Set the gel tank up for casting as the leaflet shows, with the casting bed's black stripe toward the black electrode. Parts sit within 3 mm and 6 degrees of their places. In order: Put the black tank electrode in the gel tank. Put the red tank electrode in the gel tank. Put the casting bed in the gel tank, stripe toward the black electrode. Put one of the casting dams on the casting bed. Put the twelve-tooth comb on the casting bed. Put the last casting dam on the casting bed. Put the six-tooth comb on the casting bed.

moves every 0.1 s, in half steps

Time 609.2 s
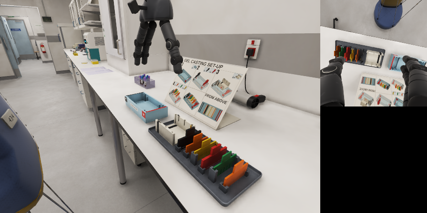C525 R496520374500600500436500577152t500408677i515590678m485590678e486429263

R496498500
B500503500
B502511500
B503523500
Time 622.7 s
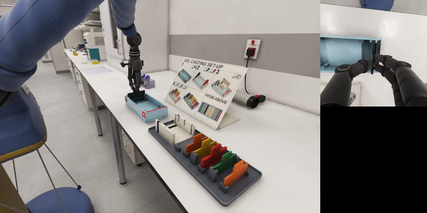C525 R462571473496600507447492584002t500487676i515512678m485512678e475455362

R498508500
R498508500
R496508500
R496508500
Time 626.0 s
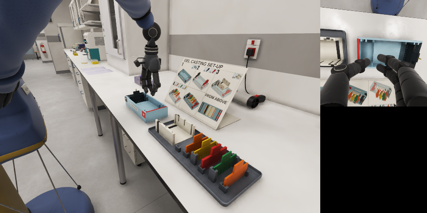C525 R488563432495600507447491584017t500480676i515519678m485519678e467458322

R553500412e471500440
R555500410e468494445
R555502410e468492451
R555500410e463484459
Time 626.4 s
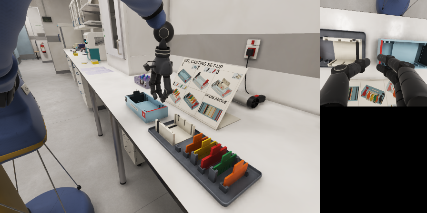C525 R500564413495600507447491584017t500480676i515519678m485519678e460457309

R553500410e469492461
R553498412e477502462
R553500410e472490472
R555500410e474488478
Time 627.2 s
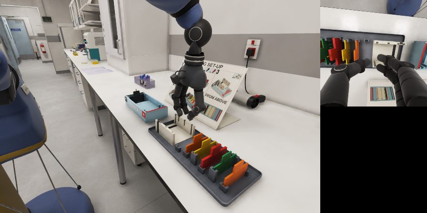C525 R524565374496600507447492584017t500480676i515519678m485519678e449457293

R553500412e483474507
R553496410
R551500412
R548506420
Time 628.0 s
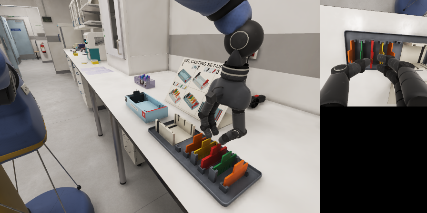C525 R542569347496600506447493584017t500480676i515519678m485519678e447456292

R500506496
R498502500
R496500502
R496498502
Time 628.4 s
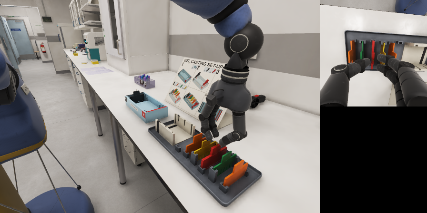C525 R542570346497600506447493584017t500480676i515519678m485519678e447457291

hold
hold
R498510502498500500500
R498522502
R498526502t500503499i500497499m500497499
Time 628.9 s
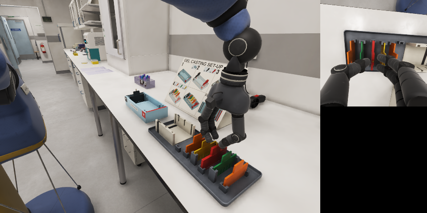C525 R542573347496600505447494585017t500480676i515519678m485519678e449458292

R498522500t500503500i500497500m500497500
R496518500t500504500i500495500m500495500
R496514502t500503501
R496508502t500504500i500495500m500495500
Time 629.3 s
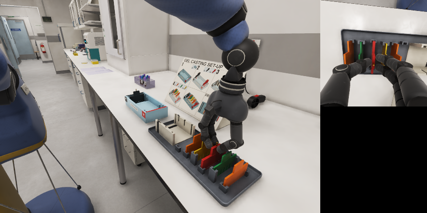C525 R542577347497600505447494584009t500483676i515515678m485515678e450460291

Rt500504500i500495500m500495500
R498496500t500502500i500495500m500495500
Rt500504499i500497499m500497499
Rt500511495i500493496m500493496
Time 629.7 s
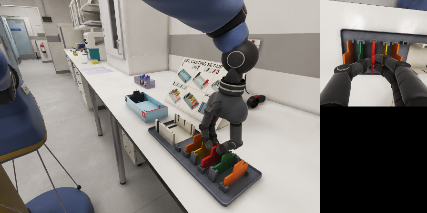C525 R542578347497600505447494584005t500484677i515512679m485512679e450461291

Rt500518491i500488494m500488494
R496488500t500519491i500487494m500487494
R496472500i500486494m500486494
R496448502
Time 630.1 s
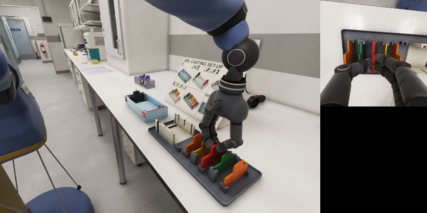C525 R542576346497600505447494585002t500487676i515511678m485511678e449460291

R498424502
R493410509
R484408523
R471422542
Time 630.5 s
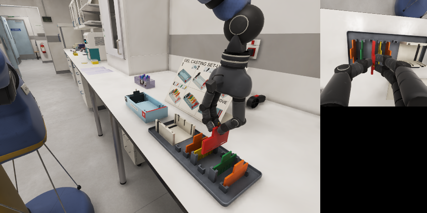C525 R541559349497600505447494584002t500487676i515511678m485511678e445451294

R459448561
R450472578
R443492586
R441504590
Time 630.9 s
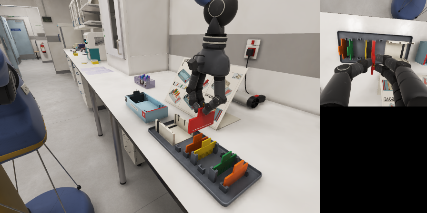C525 R531552364497600504447495585002t500487676i515511678m485511678e443447297

R441506592
R439506591
R439506589
R441506590
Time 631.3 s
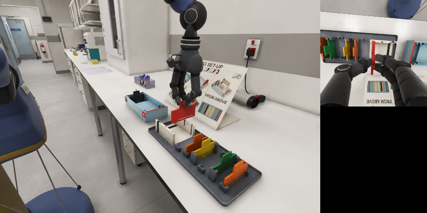C525 R519554383497600504447495585002t500487676i515511678m485511678e445446301

R441508592502500502500
R441508592
R439508591
R439506591
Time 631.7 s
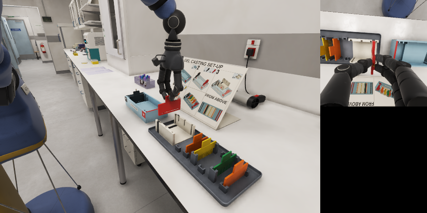C525 R507557403497600504447495585002t500487676i515511678m485511678e449444310

R441506590
R443508586
R450508576
R461506559
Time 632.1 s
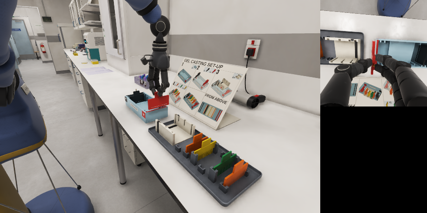C525 R495559421497600504447495585002t500487676i515511678m485511678e452441320

R473504540
R482504525
R489502513
R494500506
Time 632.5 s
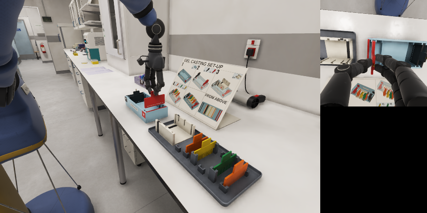C525 R491561427496600504447495585002t500487676i515511678m485511678e454441324

R496500502
hold
hold
hold
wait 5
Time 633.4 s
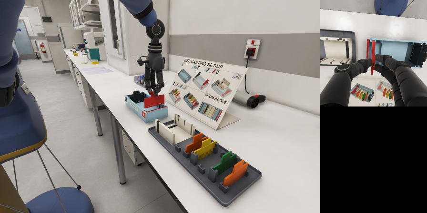C525 R491561427496600505447494585002t500487676i515511678m485511678e454441324

R496498500
R496502500502500500500
R496508502
R496510500502500500500
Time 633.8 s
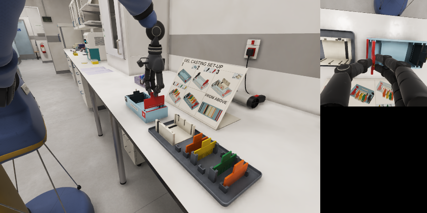C525 R491563427496600506447493584002t500487676i515511678m485511678e455442323

R496508500
R498506500
R498508502
R496508502
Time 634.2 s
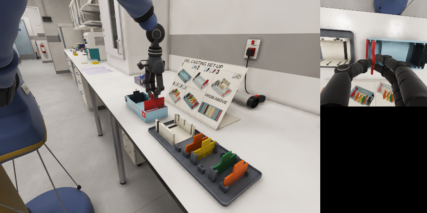C525 R491565427496600506447493584002t500487676i515511678m485511678e456443323

R496508500
R498508500
R498508500
R496508500
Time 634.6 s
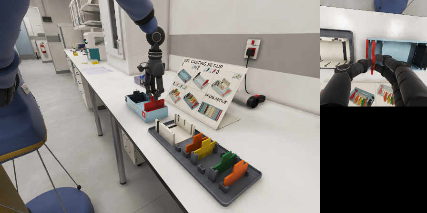C525 R491567427496600506447493584002t500487676i515511678m485511678e457444323

R496508502
R496508502
R498508502
R498508500
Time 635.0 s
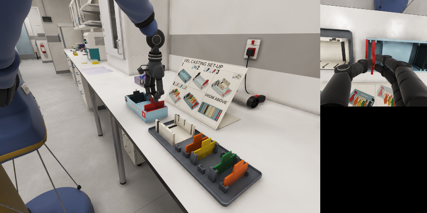C525 R491570427496600506447493584002t500487676i515511678m485511678e458445324

R496508500
R496508500
R496508500
R496508500
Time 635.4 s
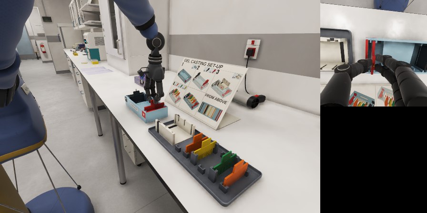C525 R491572427496600506447493584002t500487676i515511678m485511678e459446324

R496508500
R498508500
R498506502
R496506502
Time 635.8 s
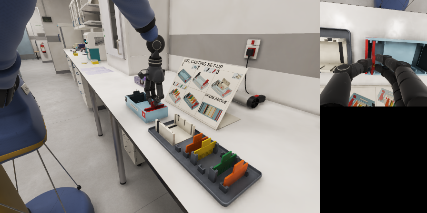C525 R491575427496600506447493584002t500487676i515511678m485511678e460447324

R496508500
R496508500
R498508500
R498504502
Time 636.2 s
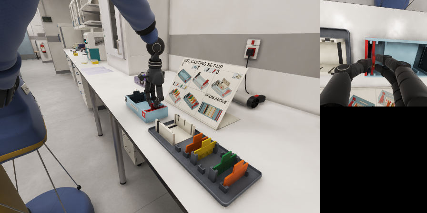C525 R491577427496600506447493584002t500487676i515511678m485511678e461448325

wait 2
R496496500t500515494i500488495m500488495
Rt500506498i500495498m500495498
Rt500499500i500501500m500501500
Rt500498500i500502500m500502500
Rt500497500i500503500m500503500
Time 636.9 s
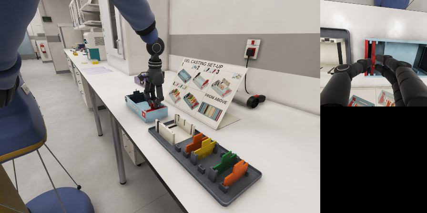C525 R491577427496600506447493584006t500485676i515513678m485513678e461448325

Rt500496500i500504500m500504500
hold
Ri500503500m500503500
R498494500i500502500m500502500
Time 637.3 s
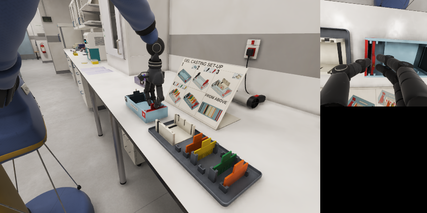C525 R491577427496600506447493584013t500481676i515517678m485517678e461448325

R498480500t500499500i500502500m500502500
R498464498t500496500i500505500m500505500
R503450490500494500500t500490500i500510500m500510500
R510448481500486500500t500496500i500504500m500504500
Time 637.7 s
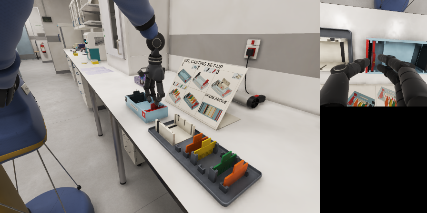C525 R492571426496600506446493584022t500477676i515522678m485521678e458446323

R514460477500474500500t500490500i500510500m500510500
R514474477498466498500t500496500i500504500m500504500
R514486477498462498500t500488500i500512500m500512500
R514490475498462498500t500497500i500504500m500504500
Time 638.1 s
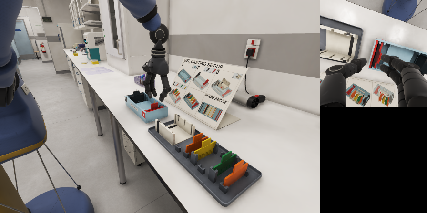C525 R495565421495600505428493569039t500468677i515530678m485530678e454442321

R512494473498462498500t500490500i500510500m500510500
R512496473498462498500t500497500i500504500m500504500
R514498475500462498500t500489500i500511500m500511500e509520483
R514500477500462498500t500497500i500503500m500503500e516530477
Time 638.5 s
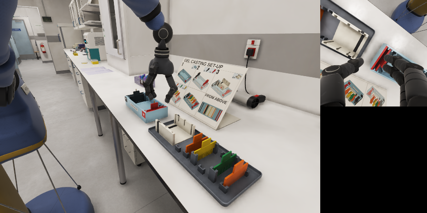C525 R498564416495600503411494546056t500460677i515538678m485538678e453442319

R514504475498462498500t500490500i500510500m500510500e509518487
R512502477498462496500t500497500i500503500m500503500
R512502477498462496500t500489500i500511500m500511500
R512502475498462498500t500484500i500517500m500517500
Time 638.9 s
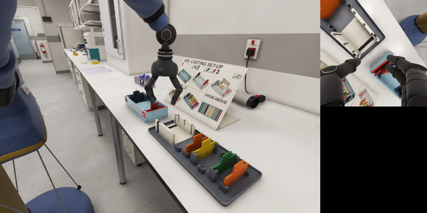C525 R502566410496600502402496519071t500452677i515546678m485546678e453444316

R514502475498462498500t500477500i500524500m500524500
R514504475500462498500t500480500i500524500m500524500
R514504475500462496500t500484500
R512502475498464496500t500490499
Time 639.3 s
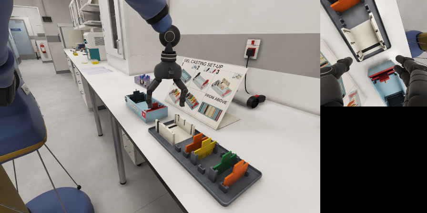C525 R505567405497600501400497491122t500428677i515573679m485573679e451443315

R512502475498464498500
R512504477498462498500t500498500
R512506475500462498500
R512508475500464498500t500501500
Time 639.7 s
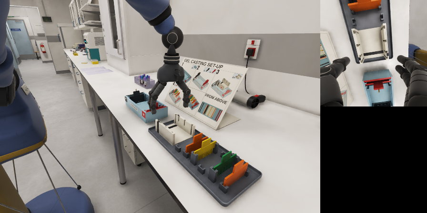C525 R509569399498600500407498463130t500423677i515575678m485575679e449442314

R516514469500468498500t500501500
R519520465498476498500
R514524471498488498500
R509522483500496498500
